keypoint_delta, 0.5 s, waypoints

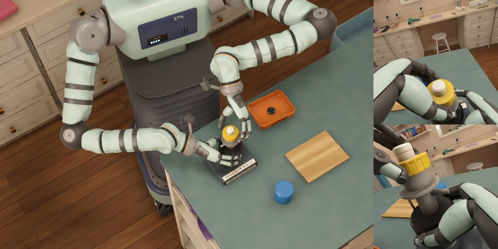R 33 1471 824, 79 42 45, 49 0 -87, 63, tips 13 2 104, 17 76 105, 4 78 105. L 29 1380 823, -34 85 -39, -76 -1 65, 54, tips 13 -6 105, 18 -73 106, 4 -73 105. Camera 1565, -6 85 53, 100 7 0

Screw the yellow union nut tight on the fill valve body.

R501500499507498488493498513t506552484i499465494m500480497 L521527524462447452463445452t500501500i500500500m500499500
